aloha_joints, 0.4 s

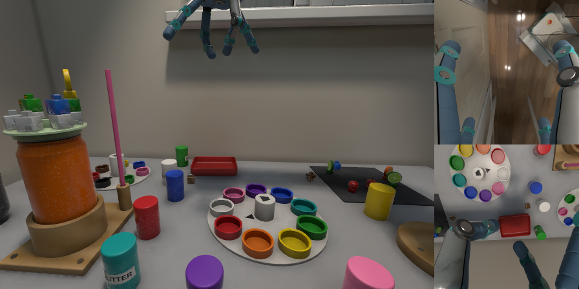R joints 107 79 -81 101 115 -99 50, 434 -325 299, -1 0 -100, 100 -8 -1, 28, tips 0 -21 123, 96 0 109, 0 21 123, -96 0 109. L joints 96 71 -52 107 -64 113 -25, 389 266 341, 0 0 -100, 0 -100 0, 126, tips 0 73 123, 73 0 123, 0 -73 123, -73 0 123. Torso joints 395. Base. Head -42 16. Camera 147 -63 234, 71 -64 -28, -67 -74 0
[1.674, 1.237, -0.906, 1.865, -1.120, 1.968, -0.434, 1.00, 0.000, 0.073, 0.123, 0.073, 0.000, 0.123, 0.000, -0.073, 0.123, -0.073, 0.000, 0.123, 1.873, 1.380, -1.415, 1.759, 2.009, -1.723, 0.878, 0.22, 0.000, -0.021, 0.123, 0.096, 0.000, 0.109, 0.000, 0.021, 0.123, -0.096, 0.000, 0.109, 0.395, 0.000, 0.000, 0.000, -0.732, 0.279]

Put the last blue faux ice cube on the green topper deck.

[1.675, 1.237, -0.906, 1.864, -1.119, 1.969, -0.434, 1.00, 0.000, 0.073, 0.123, 0.073, 0.000, 0.123, 0.000, -0.073, 0.123, -0.073, 0.000, 0.123, 1.799, 1.626, -1.460, 1.835, 1.961, -1.683, 0.830, 0.22, 0.000, -0.020, 0.123, 0.096, 0.000, 0.109, 0.000, 0.021, 0.123, -0.096, 0.000, 0.109, 0.394, 0.000, 0.000, -0.001, -0.731, 0.279]
